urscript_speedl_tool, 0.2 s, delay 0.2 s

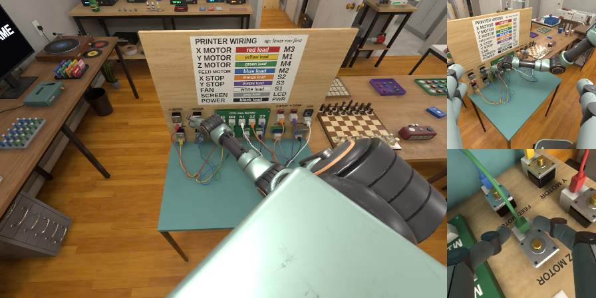R -116 672 665, -33 68 65, -83 -54 14, 45, tips 0 -21 146, 12 22 147, -12 61 147. L -350 192 112, 70 29 65, 68 0 -73, 126, tips 0 75 145, 12 -74 147, -12 -74 147. Base. Camera 861, 0 78 62, 100 0 0

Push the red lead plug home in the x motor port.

speedl(in_tool([0.111, 0.199, 0.017, 0.45, -0.24, 0.06]), a=5) # right
rq_move(178) # right
set_thumb([0.000, 0.000, 0.000]) # right
set_index([0.000, 0.000, 0.000]) # right
set_middle([0.000, -0.027, 0.000]) # right
speedl(in_tool([-0.003, -0.002, -0.005, 0.00, 0.00, 0.00]), a=5) # left
rq_move(0) # left
set_thumb([0.000, 0.000, 0.000]) # left
set_index([0.000, 0.000, 0.000]) # left
set_middle([0.000, 0.000, 0.000]) # left
set_base([0.000, 0.000, 0.00])
